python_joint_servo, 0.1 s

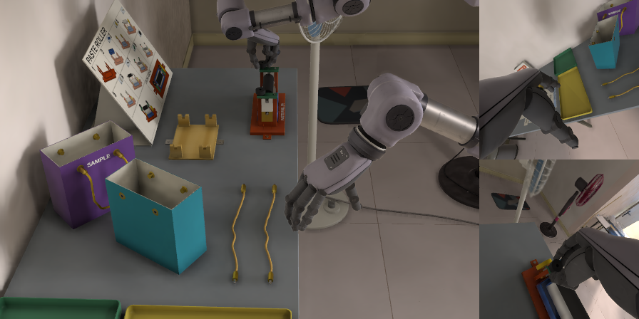R joints 10 27 67 8 -112 148, 315 -552 132, -1 0 -100, -94 -33 1, 21, tips 14 28 124, 22 65 126, 5 62 126, -12 43 56, -28 40 51. L joints -12 18 131 12 -81 12, 400 320 287, 0 0 -100, -100 0 0, 96, tips 15 12 123, 26 -105 124, 5 -106 125, -16 -106 122, -40 -102 103. Torso joints 663. Base. Camera 697 1204 1041, -14 -81 -57, -98 19 -3
right.servo_j([0.182, 0.465, 1.167, 0.138, -1.958, 2.592])
right.gripper.move(0.021)
right.move_thumb(0.014, 0.028, 0.124)
right.move_index(0.022, 0.065, 0.126)
right.move_middle(0.005, 0.062, 0.126)
right.move_ring(-0.012, 0.043, 0.056)
right.move_little(-0.028, 0.040, 0.051)
left.servo_j([-0.206, 0.316, 2.285, 0.208, -1.412, 0.211])
left.gripper.move(0.096)
left.move_thumb(0.015, 0.012, 0.123)
left.move_index(0.026, -0.105, 0.124)
left.move_middle(0.005, -0.106, 0.125)
left.move_ring(-0.016, -0.106, 0.122)
left.move_little(-0.040, -0.102, 0.103)
torso.move(0.663)
base.move(0.000, 0.000, 0.000)

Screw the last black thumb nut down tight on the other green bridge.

right.servo_j([0.171, 0.461, 1.178, 0.109, -1.941, 2.546])
right.move_index(0.022, 0.066, 0.126)
right.move_ring(-0.012, 0.042, 0.056)
right.move_little(-0.027, 0.040, 0.051)
